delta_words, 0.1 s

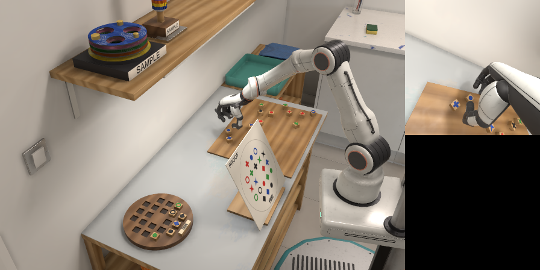R 106 1125 1577, -2 100 0, -69 -1 72, 27, tips 23 33 155, 24 100 156, 8 62 105, -14 57 94, -30 55 85. Base. Camera 1971, -1 60 80, 100 2 0

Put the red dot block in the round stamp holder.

R right 25 down 1 away 27 tipaway 1 cw 7 tipright 1 open 1t500500501i500500500m500500500r500500500l500500500 B500500500
